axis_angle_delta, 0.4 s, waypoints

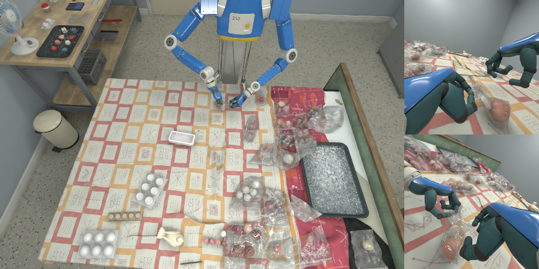R 487 -112 846, -16 14 -98, 89 44 -9, 17, tips 17 24 106, 17 69 107, 6 44 75. L 485 -42 801, 5 -86 -50, -99 1 -11, 0, tips 15 -43 105, 19 -54 108, 6 -45 63. Base. Camera 1497 -142 2072, -51 -4 -86, -7 100 -1

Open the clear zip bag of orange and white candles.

right position: 0.3 -3.7 4.0; rotation: 0.75 -0.55 0.36 17.4; gripper: 1.7; thumb: 0.0 -0.1 0.0; index: 0.0 0.0 0.0; middle: 0.0 0.0 0.0
left position: 0.0 -0.5 5.3; rotation: -0.35 -0.93 -0.15 12.5; thumb: 0.3 -0.8 -0.4; index: 0.1 0.8 -0.5; middle: 0.0 0.0 0.0
base: 0.0 0.0 0.0
